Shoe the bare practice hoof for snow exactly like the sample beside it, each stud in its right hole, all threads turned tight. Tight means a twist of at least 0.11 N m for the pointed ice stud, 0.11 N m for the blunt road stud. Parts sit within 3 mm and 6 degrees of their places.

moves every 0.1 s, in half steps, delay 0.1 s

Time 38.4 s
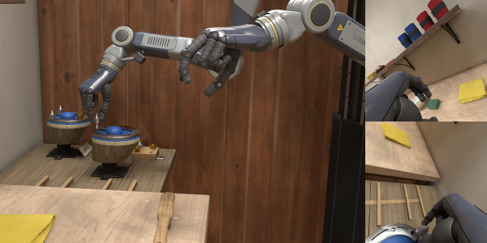C514 R436581603500600500429500430004t515533624i516560625m507545563r490543556l478542551e526541606 L504535475452587486581550530036t515479625i524428625m506428625r490460566l479461559e615542510

R505506498
R506514497
R506512497
R504506500
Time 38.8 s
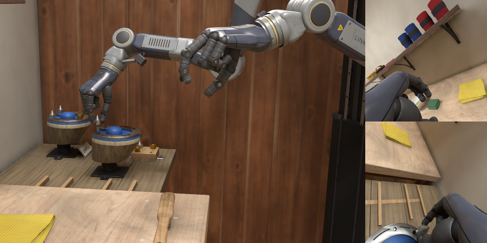C514 R437583603500600500429500430004t515533624i516560625m507545563r490543556l478542551e527542606 L504535475452587486581550530036t515479625i524428625m506428625r490460566l479461559e615542510

R503504499
R503506499
R503506499
R502506501
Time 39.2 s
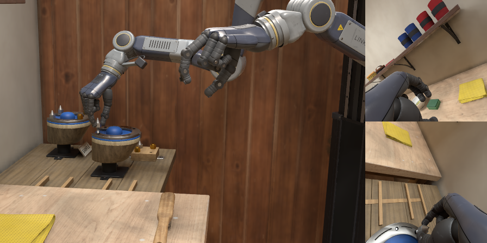C514 R437584603500600500429500430004t515533624i516560625m507545563r490543556l478542551e527542606 L504535475452587486581550530036t515479625i524428625m506428625r490460566l479461559e615542510

R502504501
hold
hold
R503500499
R503504499
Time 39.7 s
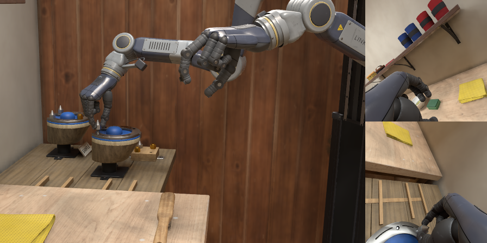C514 R437586603500600500429500430004t515533624i516560625m507545563r490543556l478542551e527542606 L504535475452587486581550530036t515479625i524428625m506428625r490460566l479461559e615542510

R503508499
R503508499
hold
hold
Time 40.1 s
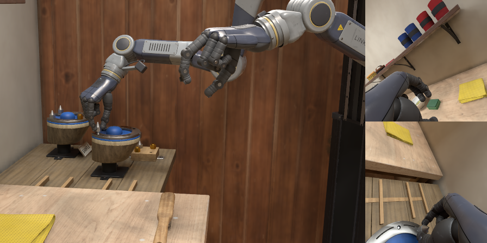C514 R437587603500600500429500430004t515533624i516560625m507545563r490543556l478542551e527542606 L504535475452587486581550530036t515479625i524428625m506428625r490460566l479461559e615542510

hold
R502500501
R502504501500506500500
R502502501500544500500
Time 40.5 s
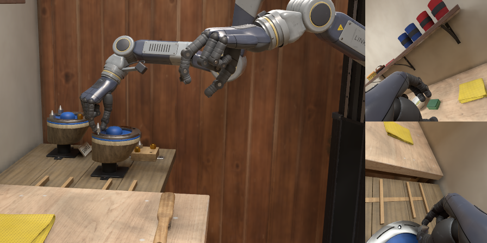C514 R437588603500600500428500430004t516533624i516560625m507545563r490543556l478542551e527542606 L504535475452587486581550530036t515479625i524428625m506428625r490460566l479461559e615542510

R500500500500582500500
R500500500500592500500
R500500500502590501500e542508467
R499500502502590501500e526504462
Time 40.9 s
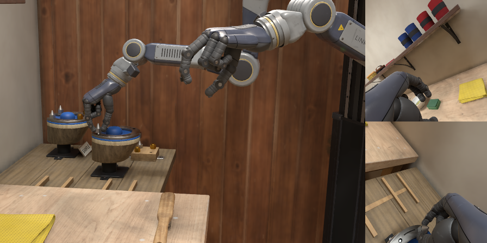C514 R437588603501600500402501480004t515533624i516560625m507545563r490543556l478542551e537544602 L504535475452587486581550530036t515479625i524428625m506428625r490460566l479461559e615542510

R499500502499590502500e511500465
R499500502499590502500e493498465
R501500503500594500500
R502500501501598498500
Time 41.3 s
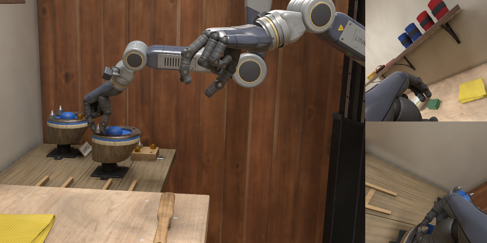C514 R437588603500600499411500546004t515533624i516560625m507545563r490543556l478542551e539544594 L504535475452587486581550530036t515479625i524428625m506428625r490460566l479461559e614542510

R501500503501600498500
R501500503500602500500
R502500501502602501500
R502500501501602498500
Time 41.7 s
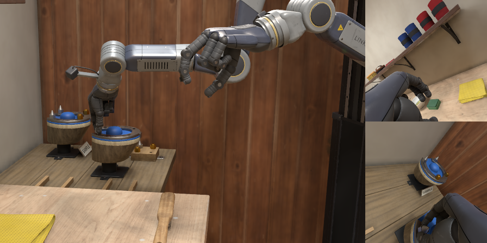C514 R437588603499600500468500595004t515533624i516560625m507545563r490543556l478542551e527541585 L504535475452587486581550530036t515479625i524428625m506428625r490460566l479461559e614542510

R502500501498602499500
R502500501500600500500
R502498501500594500500
R502498501498584499500
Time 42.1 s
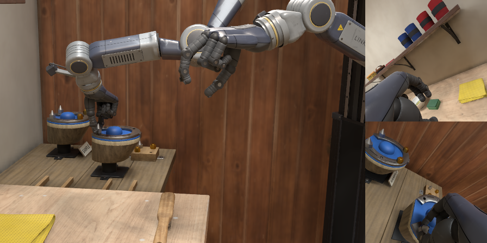C514 R436588603499600501543500591004t515534624i515561625m507545563r490543556l478542551e506528578 L504535475452587486581550530036t515479625i524428625m506428625r490460566l479461559e614542510

R502498501498552499500t504517494
hold
R502498501497504501500
hold
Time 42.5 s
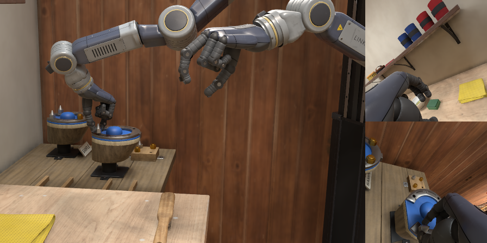C514 R436588603500600501568499573004t515534624i515561625m507545563r490543556l478542551e493517581 L504535475452587486581550530036t515479625i524428625m506428625r490460566l479461559e615542510

Rt502513496i502487496
R503498499500494500500t501504499i501495499
R503498499500482500500t500499500i500501500
R503498499500450500500t500498500i500502500
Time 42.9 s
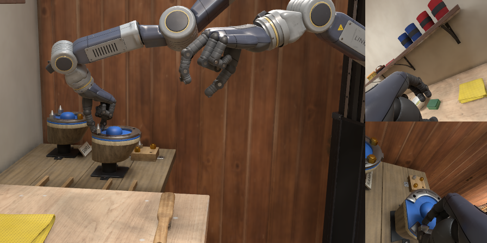C514 R436588603500600500566500575005t516534624i515562626m507545563r490543556l478542551e494517581 L504535475452587486581550530036t515479625i524428625m506428625r490460566l479461559e615542510

R502498501500420500500t500497500i500503500e583566475
R504498500500404500500t500496500i500503500
R504498500500400500500t500495500i500503499m500498503r500498504l501498502
R503498499500400500500i500501499m500499503r500499504l501497503
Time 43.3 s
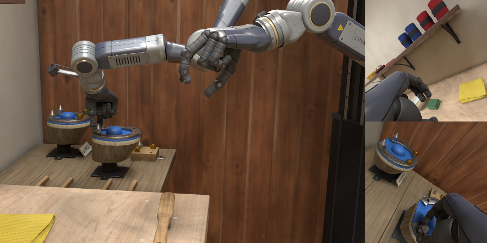C514 R437588603500600500511500599010t516530624i515566626m507545563r490543556l478542551e510530577 L504535474452587486581550530036t515479625i524428625m506428625r490460566l479461559e615542510

R502498501500400500500m500499508r500498507l500499504
R502498501500398500500m500499507l500499503
R502498501500398500500m500498504r500500504
R502498501499402502500m500500502r500500502l501500502
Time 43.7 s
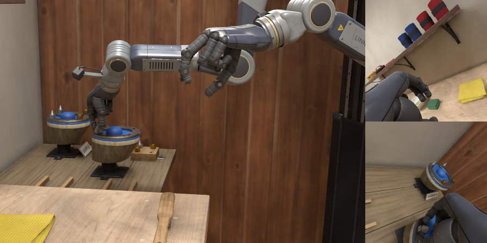C514 R437588603501600500438501578012t515528624i515566625m507543571r490540563l478539556e530542586 L504535475452587486581550530036t515479625i524428625m506428625r490460566l479461559e614542510

R502500501499404502500m500500502r500500502l501500502
R501500503500406500500r500500502e523506539
R501498503500410500500m499501502l500500502e504502540
R503500504497412501500r500500501e489500535
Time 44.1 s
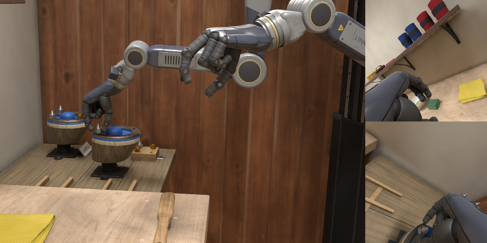C514 R437588603501600501401500517012t515528624i515566625m507542573r490541565l479539558e540545595 L504535475452587486581550530036t515479625i524428625m506428625r490460566l479461559e614542510

R501500503497410501500l500500502e471496535
R501500503500406500500
R503500504500402500500
R503498504498400499500
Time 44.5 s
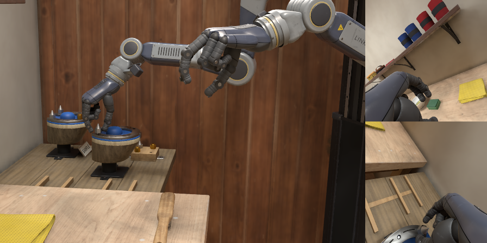C514 R437588602500600501414500449012t515528624i516567625m506543574r490540566l478539560e534544602 L504535475452587486581550530036t515479625i524428625m506428625r490460566l479461559e614542510

R501498503500398500500
R501498503500398500500
R503496504500398500500
R504496502500400500500
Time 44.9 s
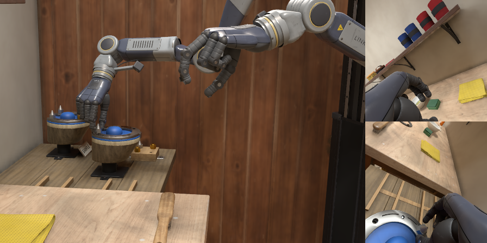C514 R437588603500600500475500403012t515528624i516567625m506543574r490540566l478539560e516537610 L504535475452587486581550530036t515479625i524428625m506428625r490460566l479461559e614542510

R504498502500402500500
R504498502500416500500
R503496499500454500500
R504498500500486500500
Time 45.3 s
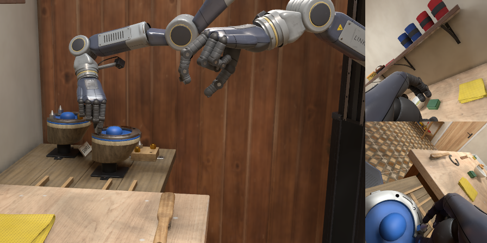C514 R436588603500600500540500408012t515528624i516567625m506543574r490540566l478539560e496521615 L504535475452587486581550530036t515479625i524428625m506428625r490460566l479461559e615542510

hold
R504498500
hold
hold
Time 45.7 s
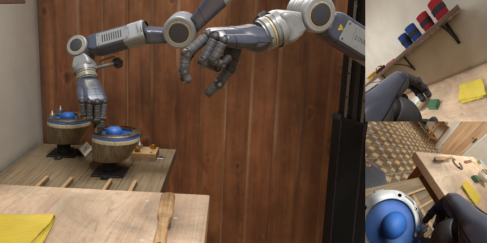C514 R437588603500600500542500409012t515528624i516567625m506543574r490540566l478539560e494520615 L504535475452587486581550530036t515479625i524428625m506428625r490460566l479461559e615542510

R502500496
hold
hold
hold
R504498500500516500500t500504500i500497500
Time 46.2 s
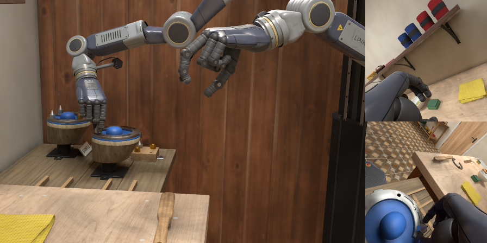C514 R437588603500600500542500409012t515528624i516567625m506543574r490540566l478539560e494520615 L504535475452587486581550530036t515479625i524428625m506428625r490460566l479461559e615542510

R504498500500528500500
R505500498500524500500t500504500i500496500
R504500497500514500500t500504500i500496500
R503500499500518500500i500496500
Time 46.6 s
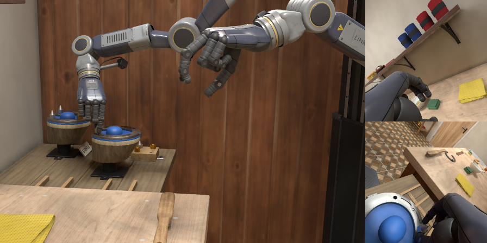C514 R437588603500600500528500404008t516531624i516564625m506543574r490540566l478539560e499524615 L504535475452587486581550530036t515479625i524428625m506428625r490460566l479461559e615542510

R503498499500532500500t500499500i500496500
R504500497500560500500t500501500i500499500
R504500497500590500500t501509498i501493498m500500499r500500499l501500499
R503498499500602500500t502518495i502486495m500500497r500500497l501500497
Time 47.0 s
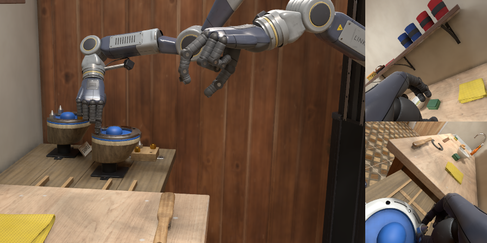C514 R437588603500600500500500400007t515530625i516561626m506543574r490540566l478539560e506530613 L504535475452587486581550530036t515479625i524428625m506428625r490460566l479461559e615542510

R503498499500604500500t503522492i503482493
R504498497502606501500m500500497r500500497l501500497
R502498496502606501500t503521493i503481493m500500497r500500497l501501497
R503498495499600502500t504520493m500500497
